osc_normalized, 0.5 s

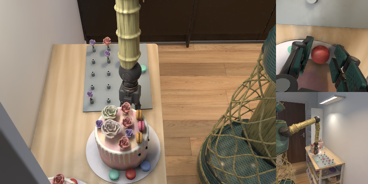R 618 -335 43, 12 14 -98, -69 72 1, 45. Camera 1009 277 1169, -34 -49 -80, -82 58 0

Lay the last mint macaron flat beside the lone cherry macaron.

[-0.272, -0.276, 0.210, 0.002, -0.003, 0.157, 0.20]
